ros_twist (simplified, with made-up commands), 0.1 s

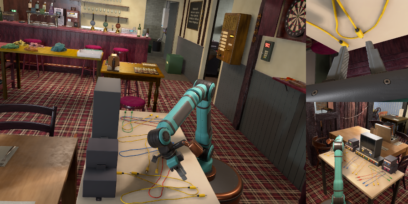R 526 598 73, -58 22 -78, -35 -94 0, 31. Camera 1056 1527 767, -32 -89 -32, -95 30 12

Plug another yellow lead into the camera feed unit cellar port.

twist: {linear: {x: -0.029, y: 0.011, z: -0.001}, angular: {x: 0.00, y: -0.03, z: 0.35}}
gripper: {position: 0.031}
